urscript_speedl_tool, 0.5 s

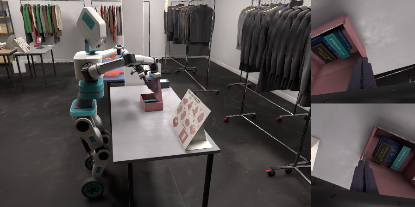R 15 661 1861, 12 99 3, -45 3 89, 2. L -54 708 2096, 46 89 2, 2 -3 100, 2. Base. Camera 1628, 0 38 92, 100 -1 0

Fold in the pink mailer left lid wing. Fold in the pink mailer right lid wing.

speedl(in_tool([0.049, 0.040, 0.030, 0.02, -0.51, 0.80]), a=5) # right
rq_move(254) # right
speedl(in_tool([0.034, -0.053, 0.027, -0.28, -0.53, -0.74]), a=5) # left
rq_move(255) # left
set_base([0.000, 0.000, 0.000])
